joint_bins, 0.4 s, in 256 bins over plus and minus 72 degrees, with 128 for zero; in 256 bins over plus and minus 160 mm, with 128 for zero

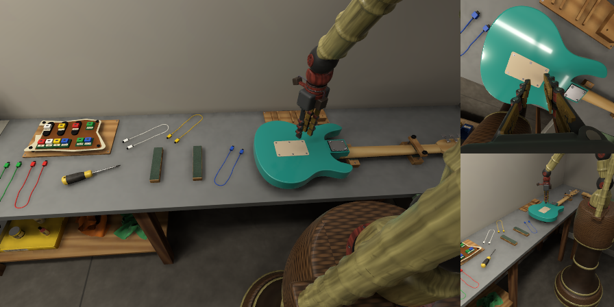R joints -4 18 36 96 -3 34 157, 531 30 163, -7 -4 -100, 50 -87 0, 32. Torso joints 392. Base. Camera -89 362 832, 62 -7 -78, -7 -100 3

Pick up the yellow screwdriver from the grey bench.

100 133 124 121 123 140 118 80 128 128 128 128
